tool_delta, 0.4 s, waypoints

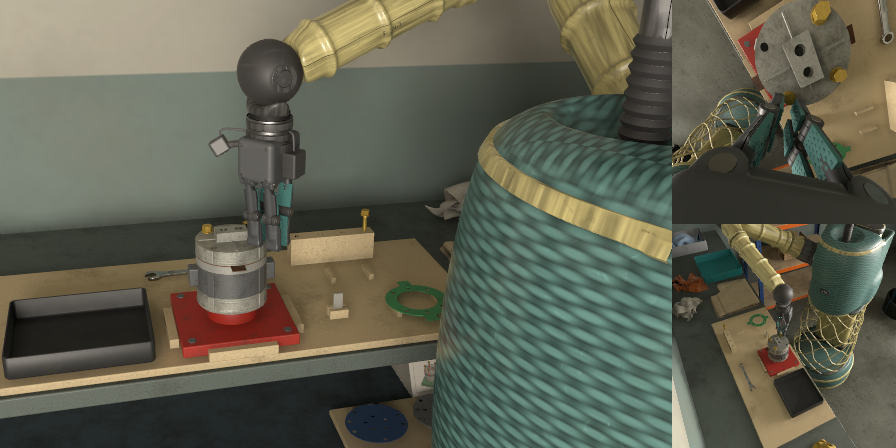R -80 463 1068, -1 100 0, 45 0 90, 12. Base. Camera 642, 1 38 92, 100 -3 0

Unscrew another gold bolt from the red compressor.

R505513500499500426510 B500500500
